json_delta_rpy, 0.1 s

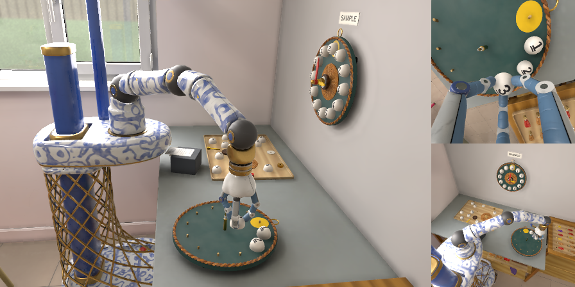R 415 -533 122, 1 1 -100, 66 -75 0, 30, tips 0 -23 146, 21 12 145, -19 11 146. Base. Camera 250 -1282 660, 12 92 -38, 99 -12 3

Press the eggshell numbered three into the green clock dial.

{"arm": {"position": {"x": -0.1, "y": -0.5, "z": -0.3}, "rotation": {"roll": -0.1, "pitch": -0.1, "yaw": -0.1}, "grip": 0.11, "thumb": {"thumb_x": 0.0, "thumb_y": -3.8, "thumb_z": 2.9}, "index": {"index_x": 4.3, "index_y": 2.0, "index_z": 4.0}, "middle": {"middle_x": -4.5, "middle_y": 2.5, "middle_z": 4.0}}}
